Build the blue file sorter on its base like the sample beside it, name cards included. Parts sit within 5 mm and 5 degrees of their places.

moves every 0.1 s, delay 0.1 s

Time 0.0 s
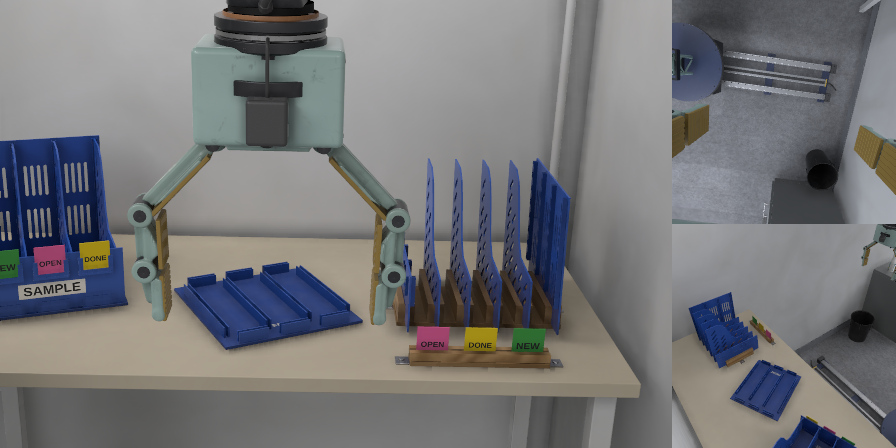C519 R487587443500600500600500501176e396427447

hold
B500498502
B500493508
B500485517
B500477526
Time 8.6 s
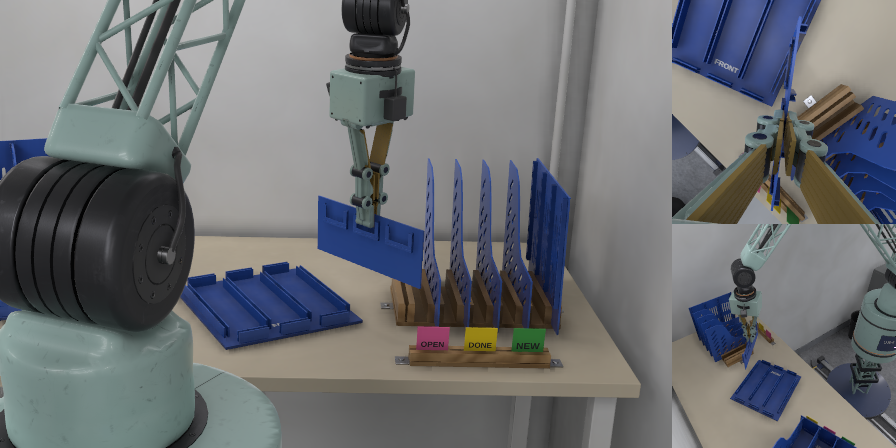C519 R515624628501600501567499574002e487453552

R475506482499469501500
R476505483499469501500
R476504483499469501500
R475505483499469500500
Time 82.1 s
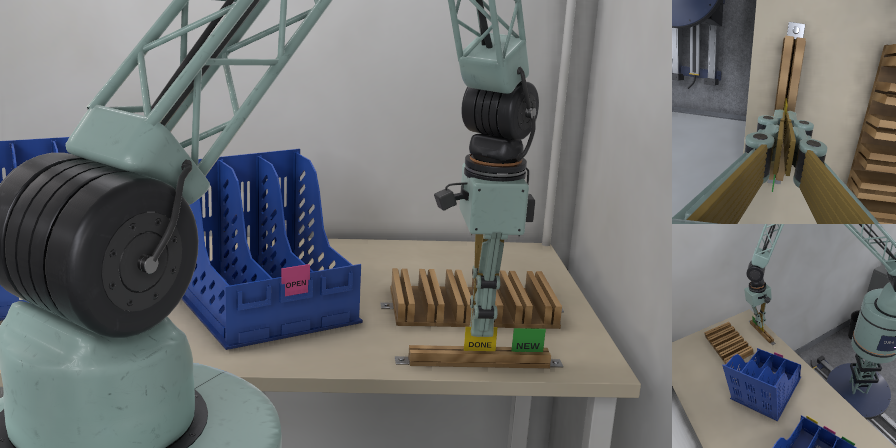C519 R560654589500600500499500600001e525466544

R500490500
R500480500
R499465501
R496456502500499500500
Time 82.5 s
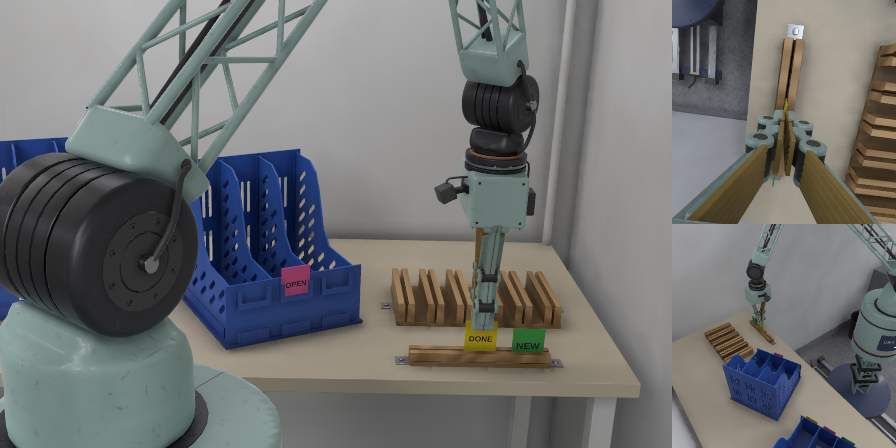C519 R560650589500600500499500600000e523463543

R488451505499497500500
R479454510499495501500
R468464516499493501500
R460474520499491501500
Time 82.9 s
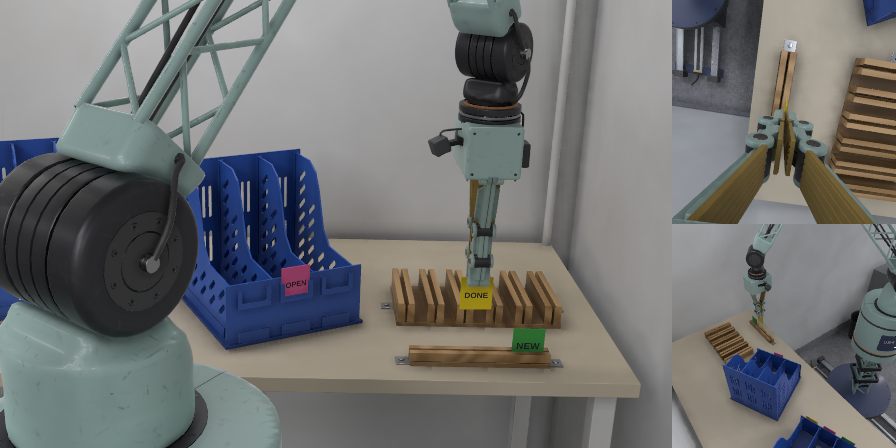C519 R556631591501600501495499600000e513451535

R454485523500489501500
R452491524500489501500
R451494523500489501500
R451495523500488501500
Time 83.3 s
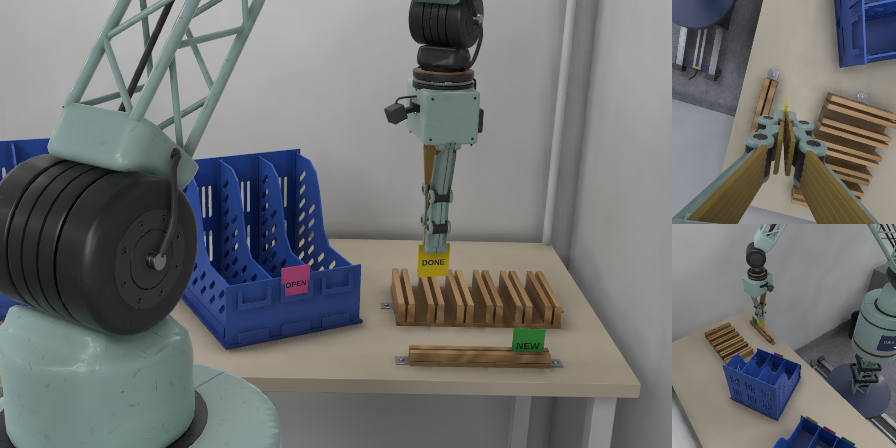C519 R539623600501600500481500598000e500446537

R451495524500488502500
R452495524501489502500
R453496524501489502500
R455497521501490502500
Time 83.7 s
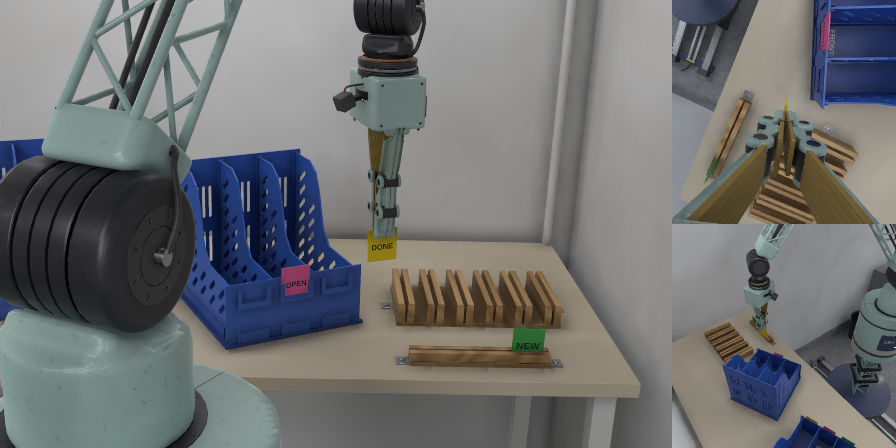C519 R519621609501600499465501594000e488445541

R466505516500492502500
R478514511500495502500
R490519506501497502500
R497518502
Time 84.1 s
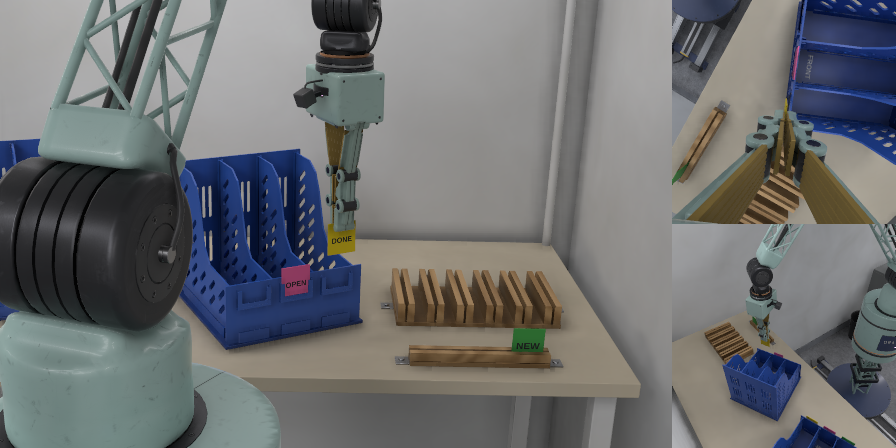C519 R505623616501600499455501589000e480446547

R500510500
R501504500
hold
hold
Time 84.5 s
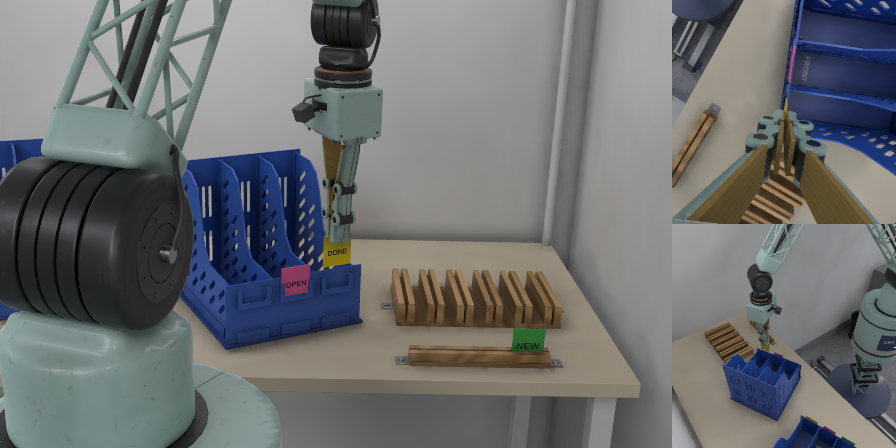C519 R504627617500600500454500589000e481449549

R500503500
R500506500
R500508500
R500507500
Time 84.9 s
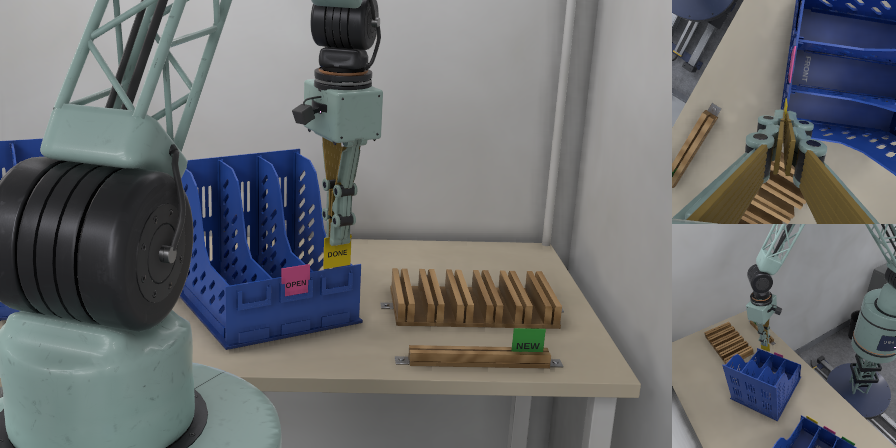C519 R504628617500600500454500589000e482449550

R500505501
R499504501
R499505501
R500507500
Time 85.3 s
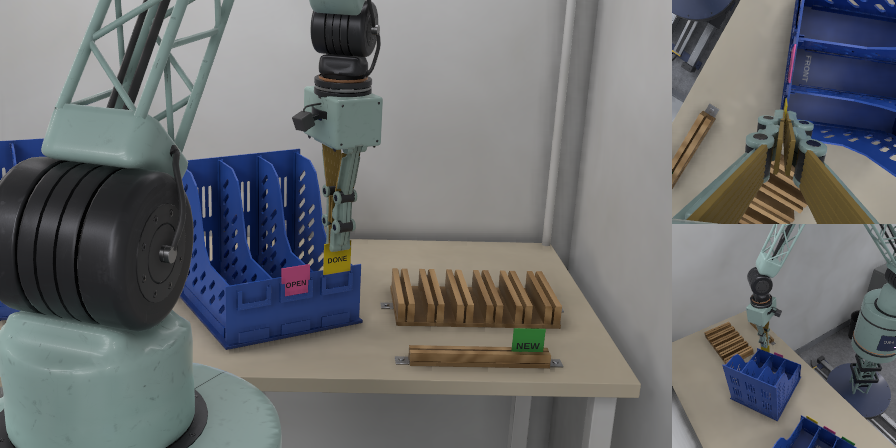C519 R504631617500600500454500589000e482451551

R500509500
R500509499
R500510499
R501510500
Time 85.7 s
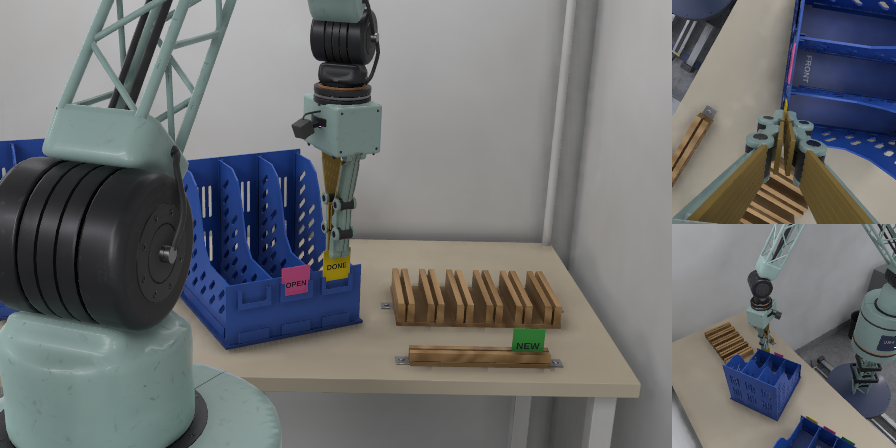C519 R504634617500600500454500589000e483453553

R500511500
R500509500
R500505500
hold
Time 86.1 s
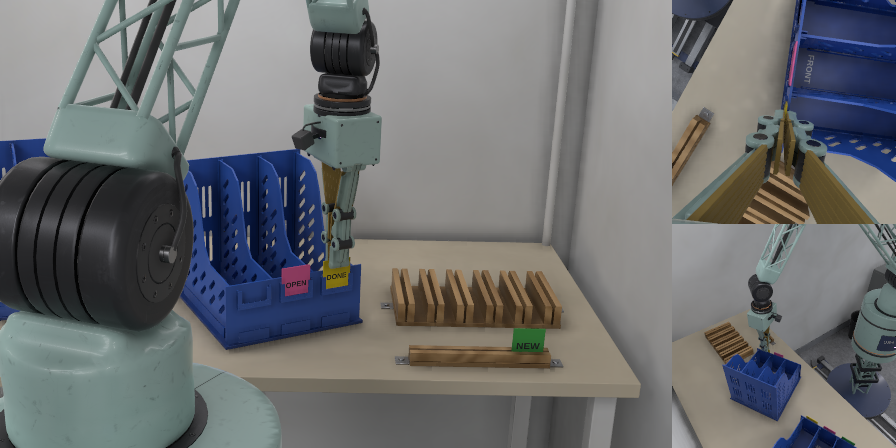C519 R504638617500600500454500589001e483455556

hold
R500501500500500500510
hold
hold
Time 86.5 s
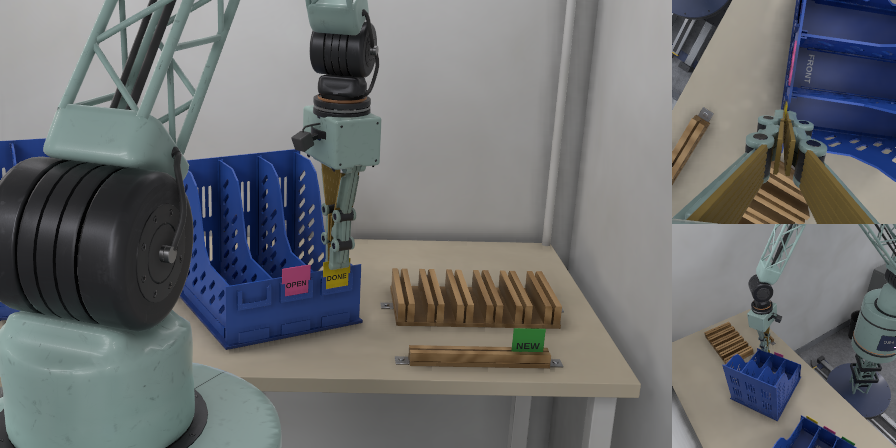C519 R504638617500600500454500589000e483455556

hold
hold
hold
R500494501
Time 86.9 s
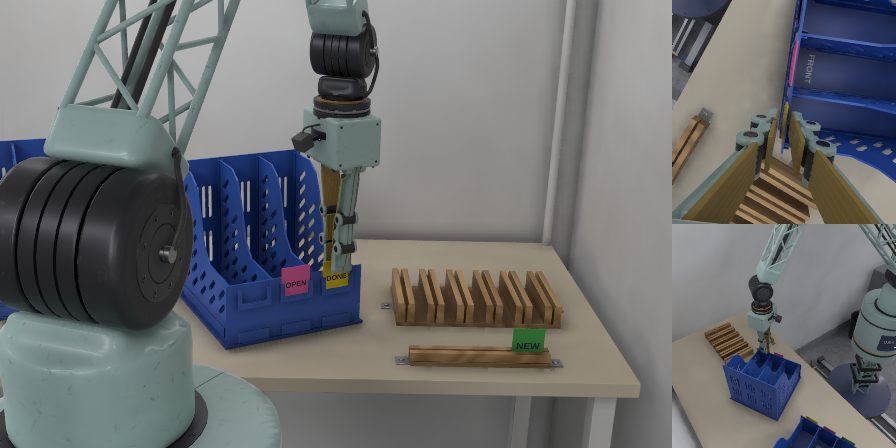C519 R504639617500600500454500589016e483455556

R500484500
R502470500
R504458498500501500500
R513462495500502500504
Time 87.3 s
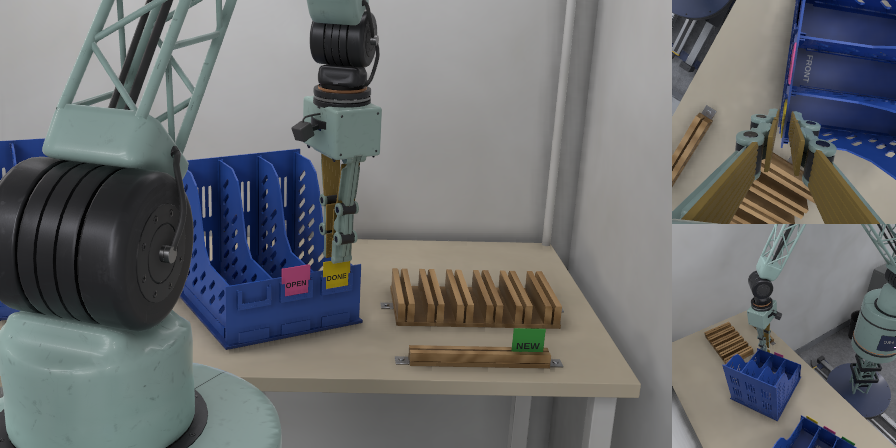C519 R504633617500600500454500589016e482452552

R526477490499505500500
R540496486499507501500
R549508483499509501500
R554513480499509500500
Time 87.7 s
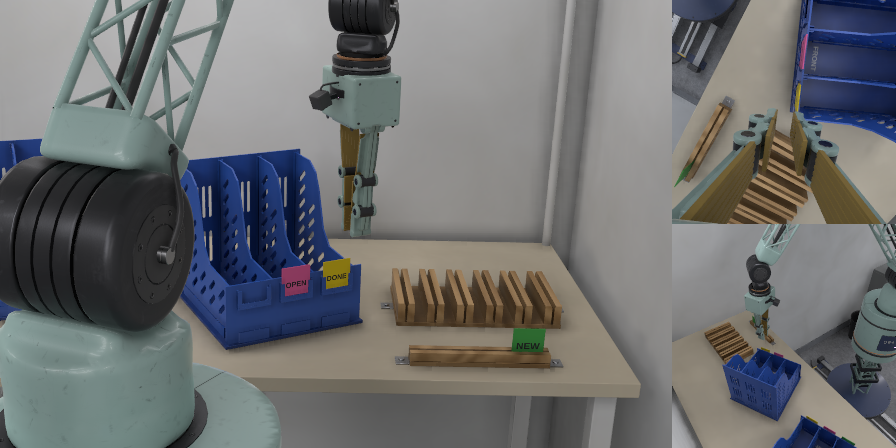C519 R513622614500600501459499591020e486446544

R555515480500509499500
R554515481500510499500
R554514480500510499500
R555515481499510498500
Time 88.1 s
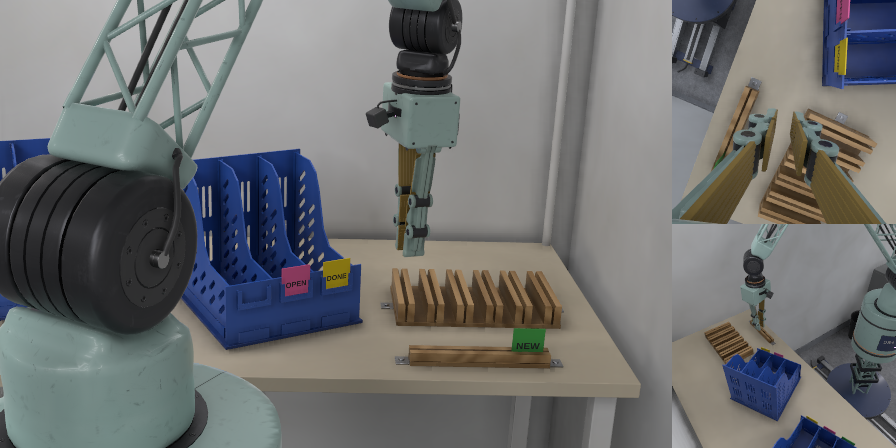C519 R535627605498600501472499596020e501450542

R555515480499510498500
R554514480500510498500
R555515480500509498500
R553515481500509498500
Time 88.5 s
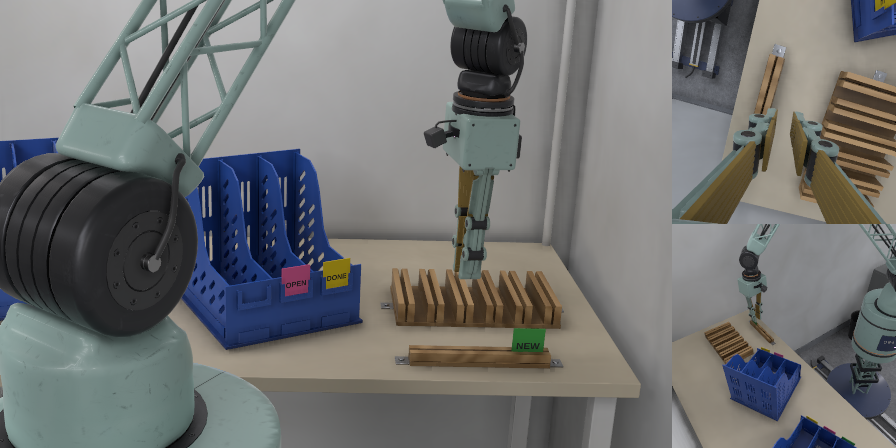C519 R557633597498600500486499599020e515455539

R549516483499509498500
R538519487499507498500
R522521492
R509518496
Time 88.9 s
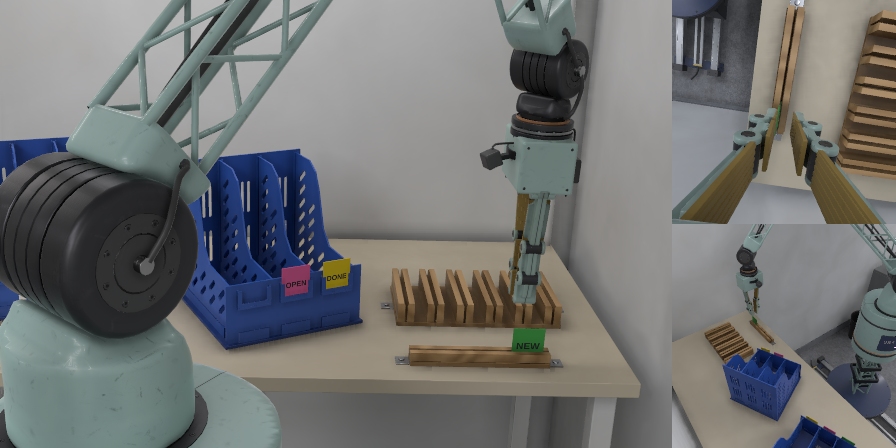C519 R577640590498600500497500600020e529462537

R502510500500501498500
hold
hold
hold
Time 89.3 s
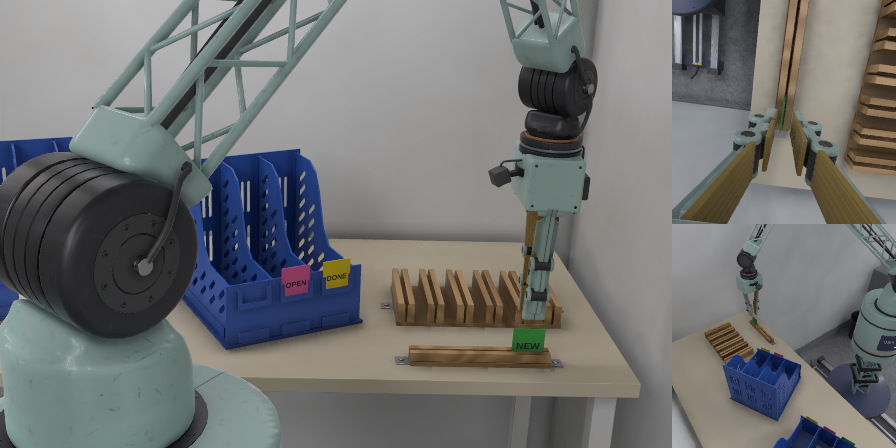C519 R579645589499600500499500600020e532465538

R500509500
R500518500
R500524500
R500521500
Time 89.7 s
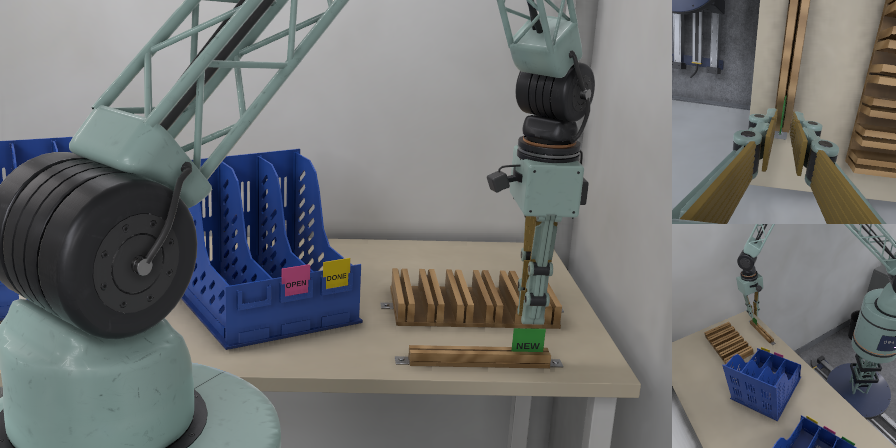C519 R579648589499600500499500600020e533467539

R500513500
hold
hold
R500500499500500499480
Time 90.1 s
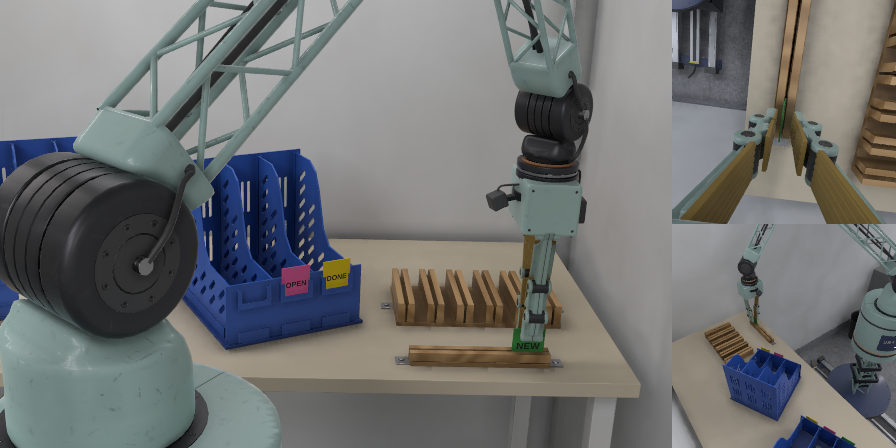C519 R579654589499600500499500600020e535471541

hold
R499500500
hold
R500498500
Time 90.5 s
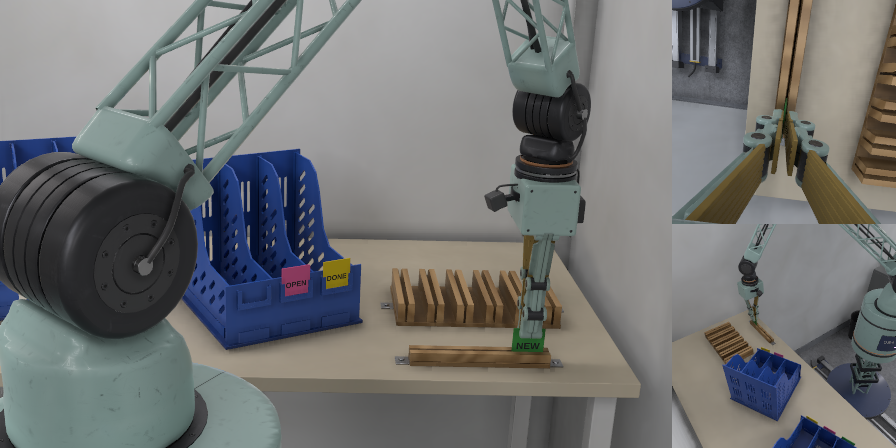C519 R579654589500600500499500600001e535471542

R500489500
R500478500
R496467500
R490462501500499501500
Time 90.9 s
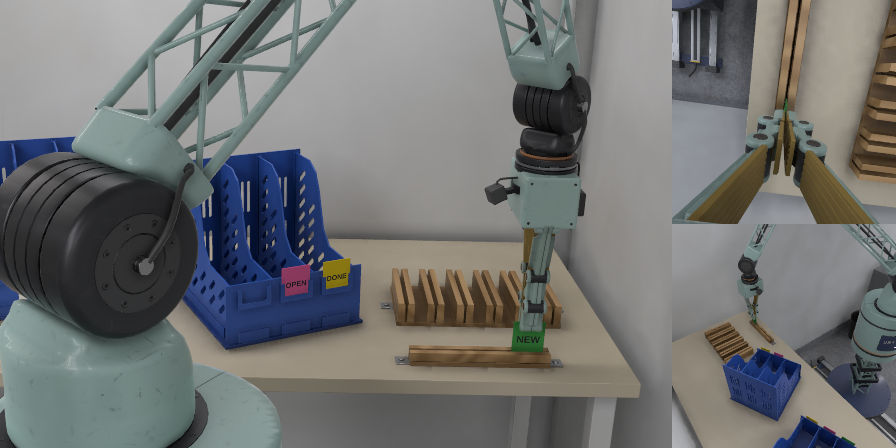C519 R579650589500600500499500600000e533468540

R475468503500497501500
R460478504499495501500
R449488505499493500500
R445490505499493500500
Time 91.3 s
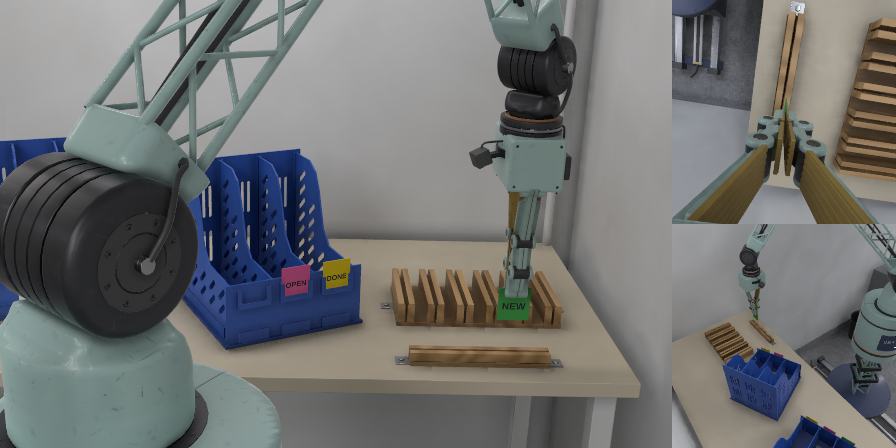C519 R570637590500600501495499600000e523458536

R443490505500493501500
R444490505500493502500
R443490505499493502500
R444491505499493502500
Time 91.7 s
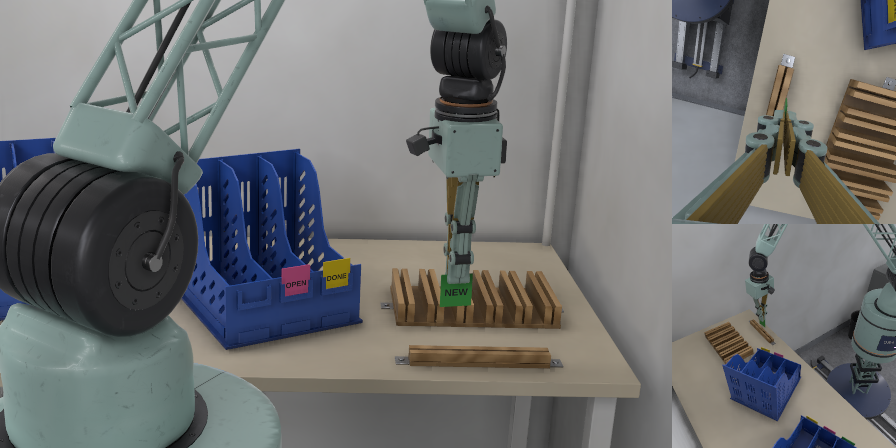C519 R547633592502600501485500599000e508450537

R443491505499493502500
R444490505500493503500
R443490505500493503500
R444490505500493502500
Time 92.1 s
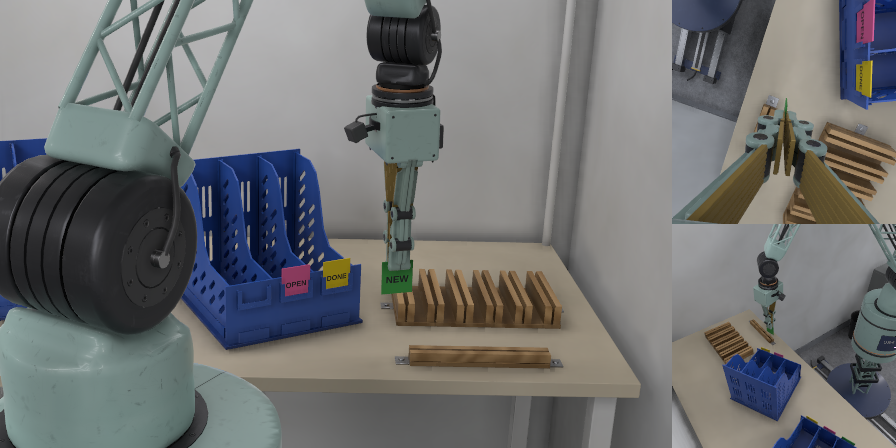C519 R524629594502600500475500597000e493444538

R444490505500493502500
R443490506500493502500
R443490506500493502500
R443491506499493502500
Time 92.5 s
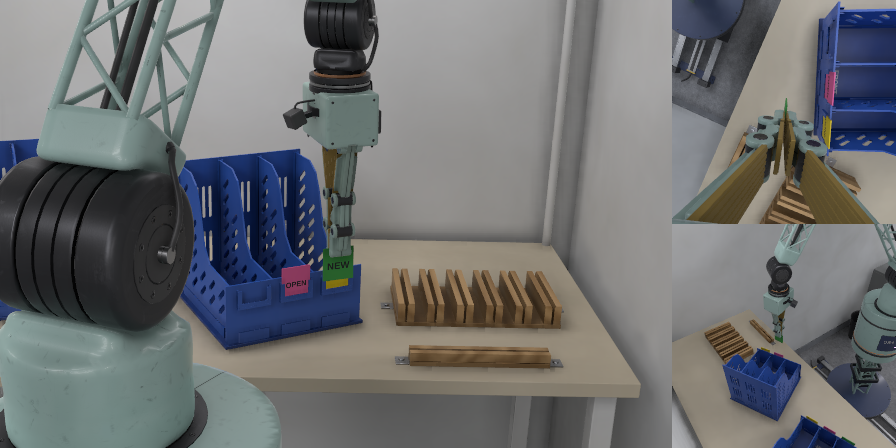C519 R501624597502600501466500594000e479440537

R445491505499493503500
R448492505500493503500
R459501504500495503500
R471511503500497502500
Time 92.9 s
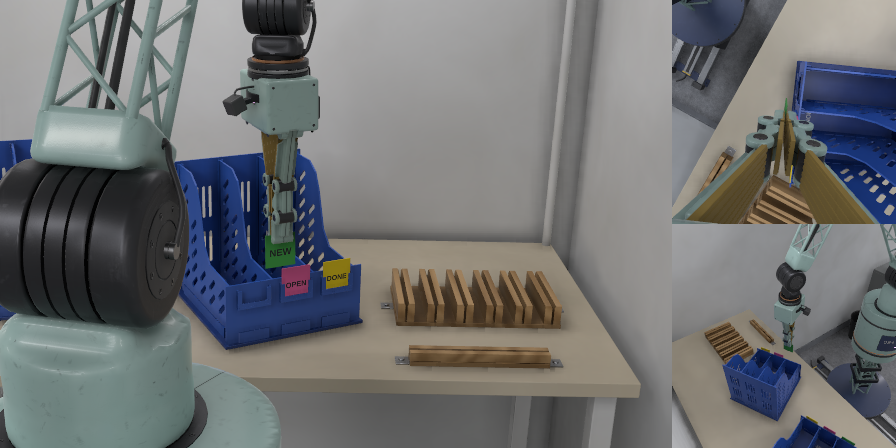C519 R479621599502600500457501590000e465437537

R486518502
R495518501
R500511501
R501504500
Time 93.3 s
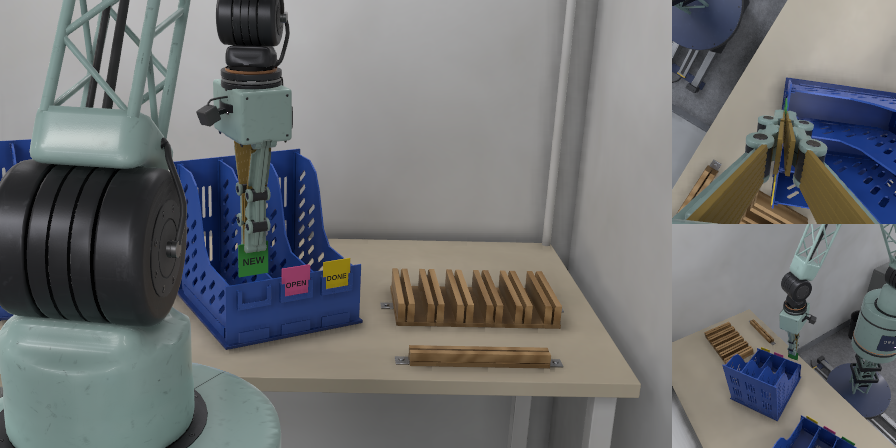C519 R471626600501600500454501589000e461440542

hold
hold
R500504500
R500507500
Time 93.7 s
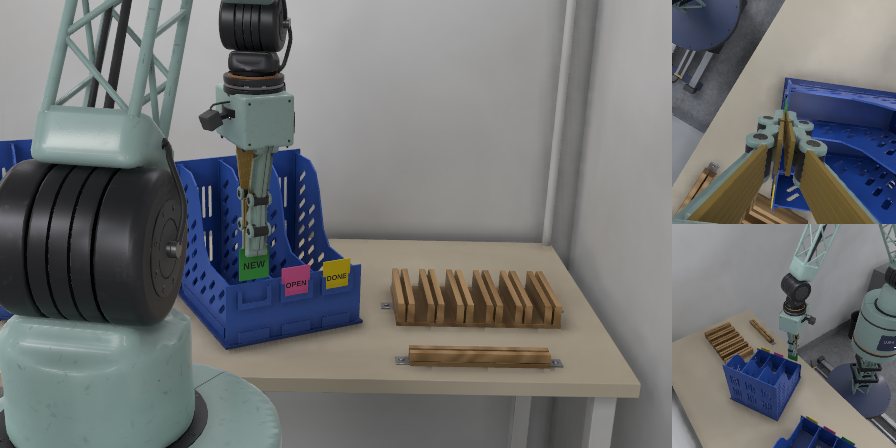C519 R471627600500600500454500589000e462440542

R500508501
R500506501
R499504501
R499505501
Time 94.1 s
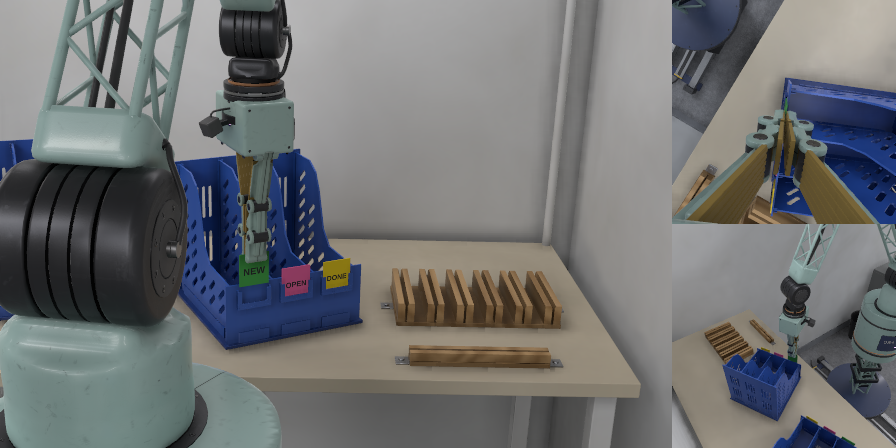C519 R471630600500600500454500589000e462442544

R499506500
R500507500
R501508500
R501509500
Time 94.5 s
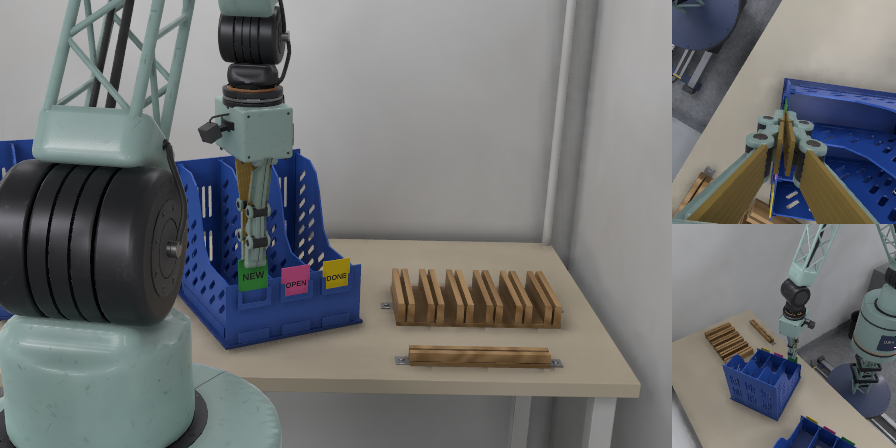C519 R471632600500600500454500589000e462443546

R500510499
R500510499
R500510500
R500509501
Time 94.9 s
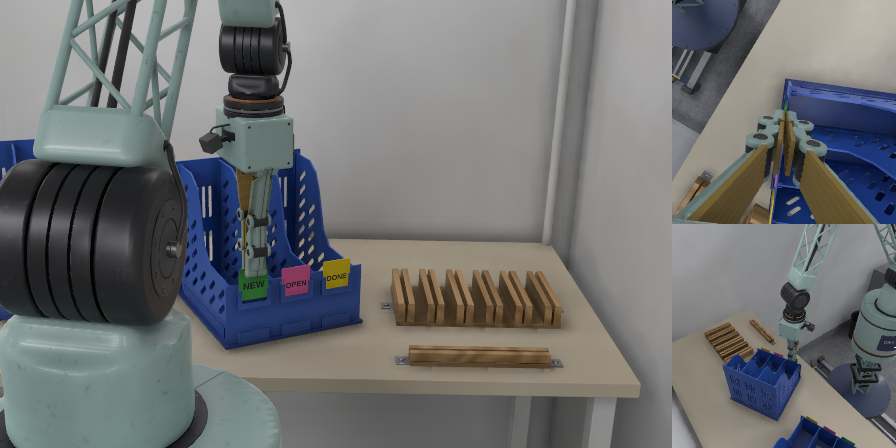C519 R471636600500600500454500589000e463445549

R500506500
hold
hold
hold
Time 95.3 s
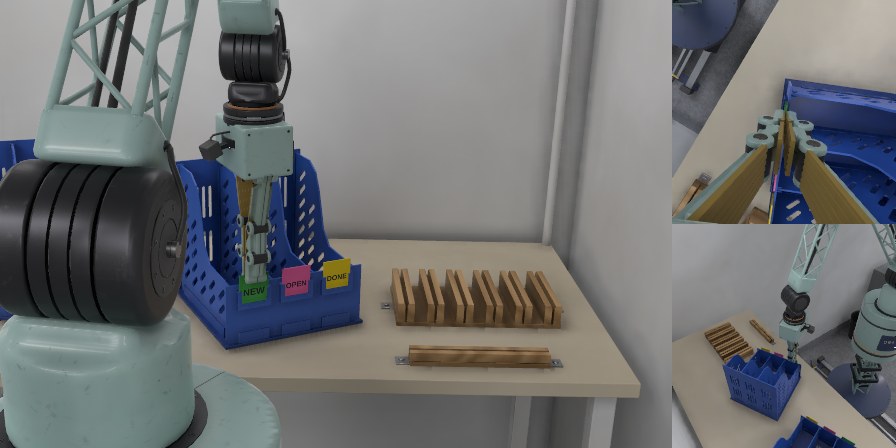C519 R471638600500600500454500589000e463447551

hold
hold
hold
hold
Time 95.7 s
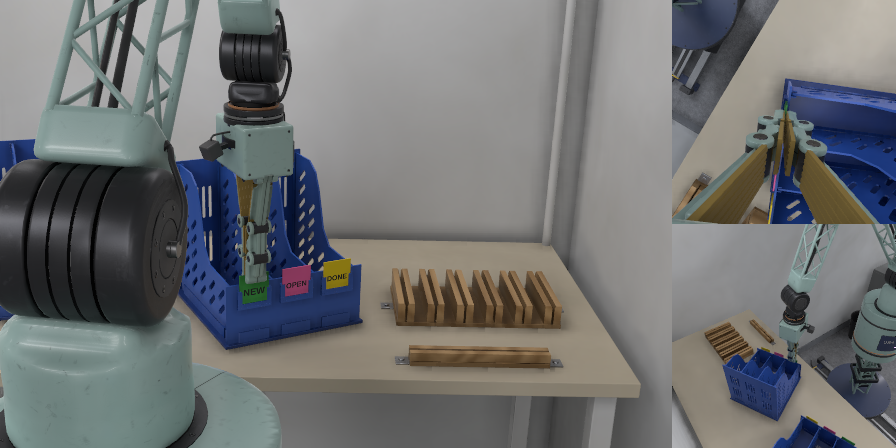C519 R471638600500600500454500589000e463447551

R500501500500500500510
hold
hold
hold
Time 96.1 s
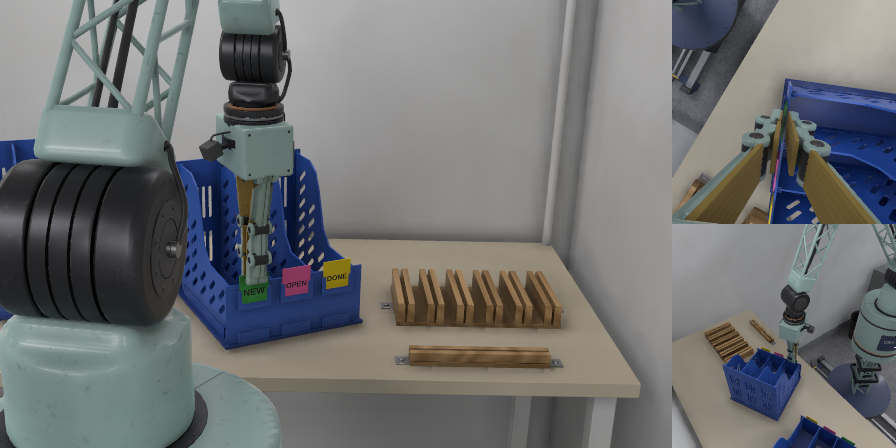C519 R471639600500600500454500589014e463447551

R500495500
R500487501
R500475499
R500462497
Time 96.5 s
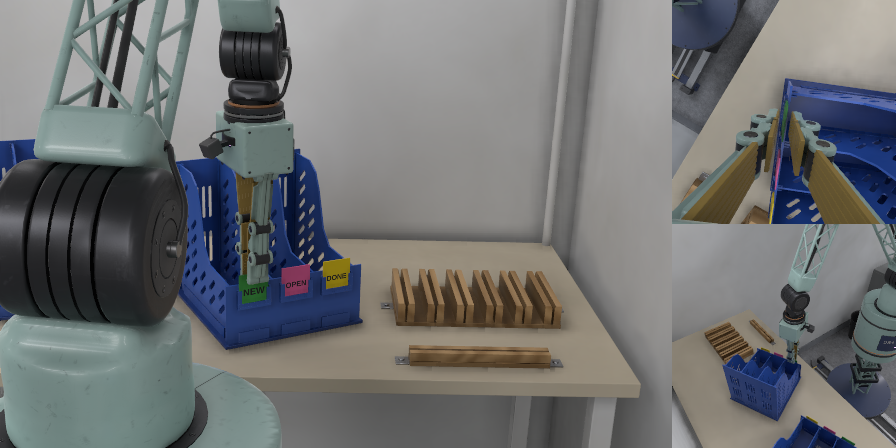C519 R471637600500600500454500589016e463446550

R501454491500500500540
R503453484500500500540
R505459475499500500540
R506463467499500500540
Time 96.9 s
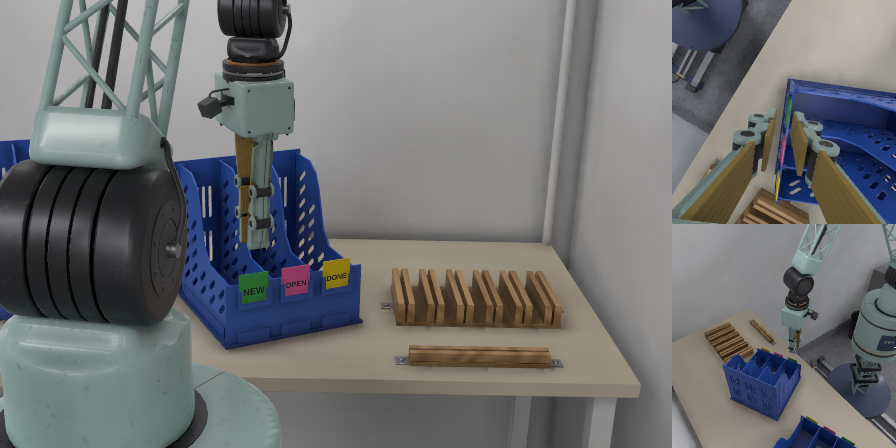C519 R471620597500600501454499589028e461435534

R507466462499500500540
R507468460499500500540
R507469460498500500540
R507471461498500500540
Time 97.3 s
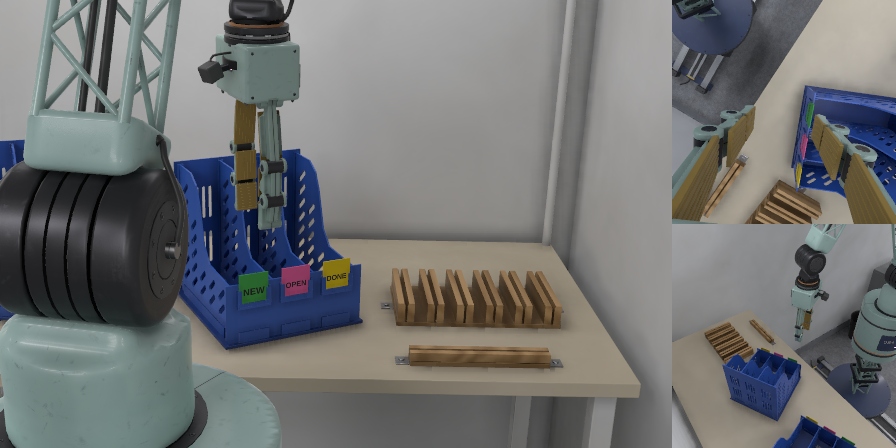C519 R474605582500600502454498589085e460424514

R506475467498500500540
R505482474498500500540
R503490485497500500540
R502496494497500500534
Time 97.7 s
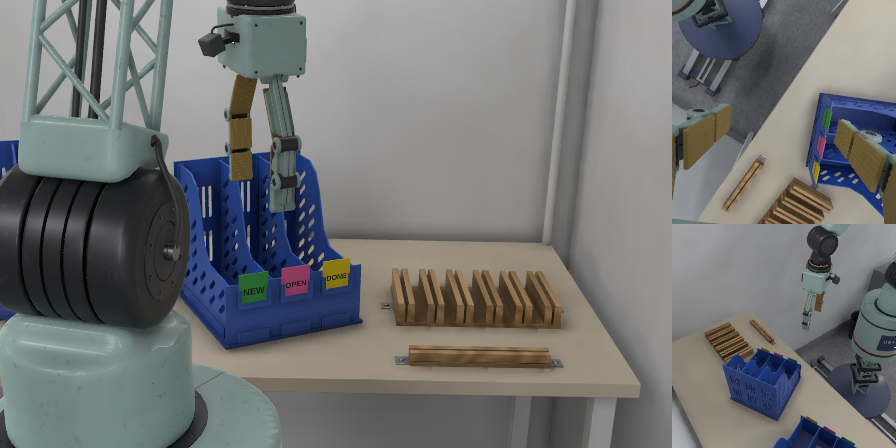C519 R476594569500600502454498589142e459417496

hold
hold
hold
hold
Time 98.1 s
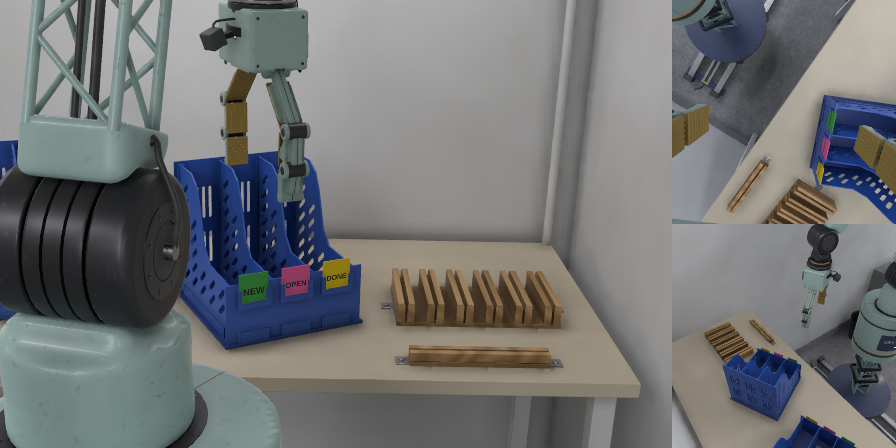C519 R476593567500600500454500589176e459417495

hold
hold
hold
hold
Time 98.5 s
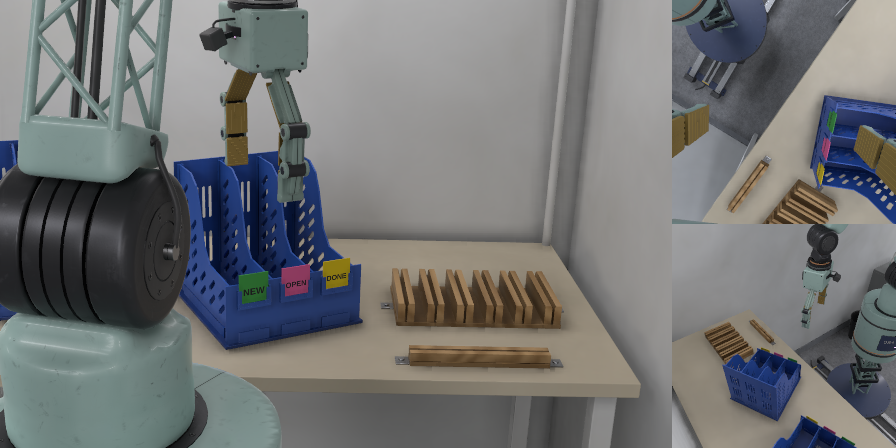C519 R476593567500600500454500589176e459417495

hold
hold
hold
hold
